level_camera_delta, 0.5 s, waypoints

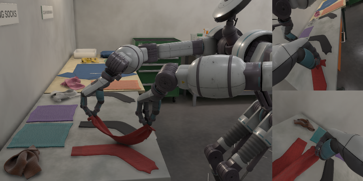R -192 451 1084, 1 100 0, -99 1 -13, 0, tips 23 54 150, 29 72 154, 6 67 152. L 58 451 990, 1 100 0, 68 0 -74, 0, tips 21 -56 150, 29 -67 154, 6 -65 153. Base. Camera 1394, 0 30 95, 100 -1 0

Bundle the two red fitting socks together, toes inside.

R476582423500500500500t502513495i500486495m500498499 L475582424500500500500t503486494i500514494m501503499 B500500500
